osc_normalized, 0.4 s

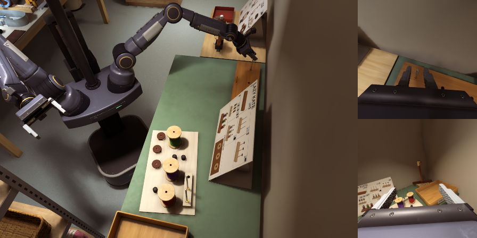R 431 -218 400, 94 32 -7, 32 -94 -9, 110. L 382 846 142, 36 57 -74, 84 -54 -1, 31. Camera 1125 -69 1089, -52 28 -81, 54 84 -6

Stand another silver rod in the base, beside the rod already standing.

[0.000, 0.000, 0.000, 0.000, 0.000, 0.000, -1.00, -0.060, -0.187, 0.178, 0.002, -0.009, -0.028, 0.44]
